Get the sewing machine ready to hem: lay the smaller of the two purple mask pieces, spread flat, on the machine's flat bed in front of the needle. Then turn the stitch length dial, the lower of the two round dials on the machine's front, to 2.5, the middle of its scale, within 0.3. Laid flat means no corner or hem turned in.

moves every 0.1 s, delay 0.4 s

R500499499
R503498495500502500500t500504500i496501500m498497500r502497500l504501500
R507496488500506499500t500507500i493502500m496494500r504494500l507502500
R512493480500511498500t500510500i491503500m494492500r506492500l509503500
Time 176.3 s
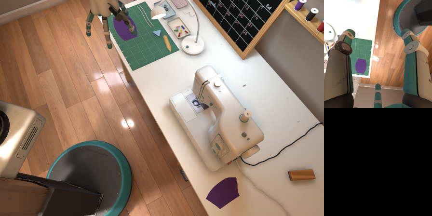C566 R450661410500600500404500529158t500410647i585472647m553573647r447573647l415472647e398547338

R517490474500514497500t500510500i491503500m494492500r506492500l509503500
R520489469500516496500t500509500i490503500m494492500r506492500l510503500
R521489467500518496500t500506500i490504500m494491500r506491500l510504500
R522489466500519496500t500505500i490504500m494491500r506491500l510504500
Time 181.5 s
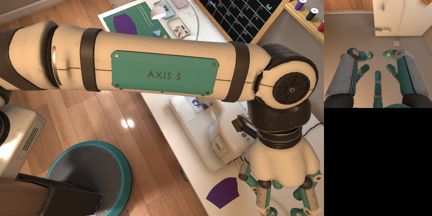C566 R556610256528578444581450470047t500468647i530490646m519526647r481525647l470490646e436562296

hold
R498499500
R498498500
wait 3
R498500500
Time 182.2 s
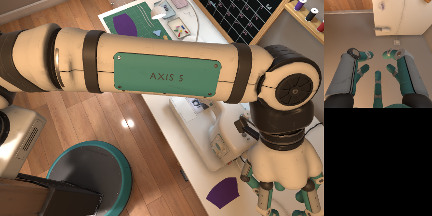C566 R556610255528578444581450470047t500468647i530490646m519526647r481525647l470490646e437563296

R498503500e500505500
R499508500e500510500
R499513501e501516500
R499517501e500519500
R498521500e500521500
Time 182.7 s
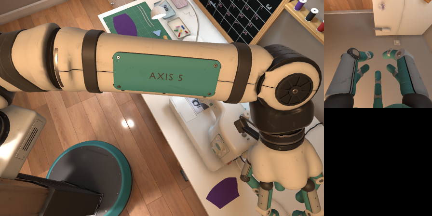C566 R556610255528578444581450470047t500468647i530490646m519526647r481525647l470490646e436563296

R498524500e500521500
R499524500e500521500
R499519500e501521500
R499517500e500521500
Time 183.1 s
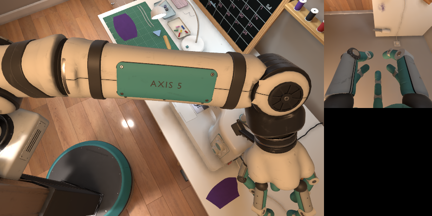C566 R556616255528578444581450470047t500468647i530490646m519526647r481525647l470490646e437568296

R498518500e500521500
R498520500e500521500
R499519500e500521500
R499518500e501521500
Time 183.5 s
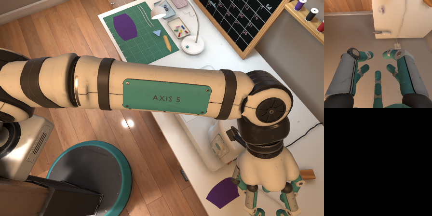C566 R556626255528578444581450470047t500468647i530490646m519526647r481525647l470490646e437577296

R499520500e500521500
R499520501e500521500
R499519501e500520500
R498518500e500520500
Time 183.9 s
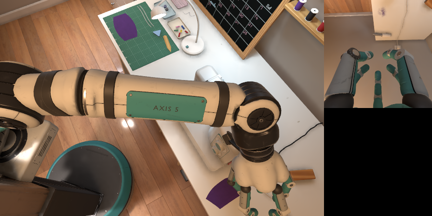C566 R556634255528578444581449470047t500468647i530490646m519526647r481525647l470490646e436585296

R498518500e500521500
R499519500e500522500
R499519500e501521500
R499518500e500520500
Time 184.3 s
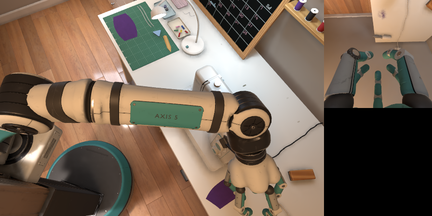C566 R556643255528578444581449470047t500468647i530490646m519526647r481525647l470490646e437594296

R499518500e500520500
R499517500e500520500
R499518500e500520500
R498518500e500520500
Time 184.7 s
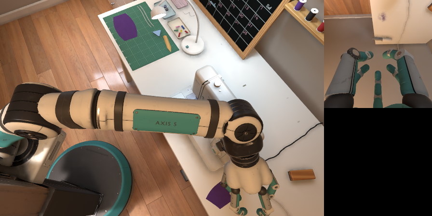C566 R556652255528578444581450470047t500468647i530490646m519526647r481525647l470490646e437603296

R498519500e500521500
R499519500e500521500
R499519500e501521500
R499519500e500521500
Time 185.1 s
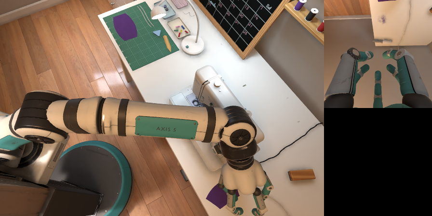C566 R556660255528578444581449470047t500468647i530490646m519526647r481525647l470490646e437611296

R499517501e500521500
R499513501e500521500
R499508500e500516500
R499503500e500508500
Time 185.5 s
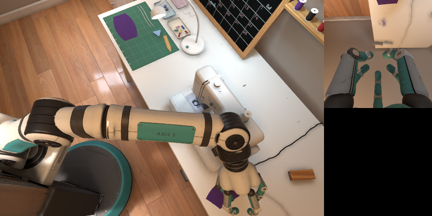C566 R556668255528578444581450470047t500468647i530490646m519526647r481525647l470490646e437619296

hold
hold
hold
hold
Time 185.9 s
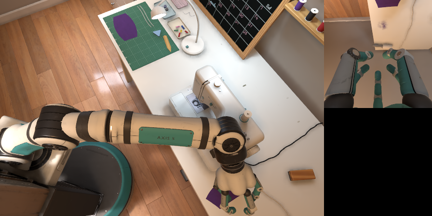C566 R556674255528578444581449470047t500468647i530490646m519526647r481525647l470490646e437627296

hold
R499501500
R499505500e500506500
R498509500e500511500
R498513500e500516500
R499517500e500519500
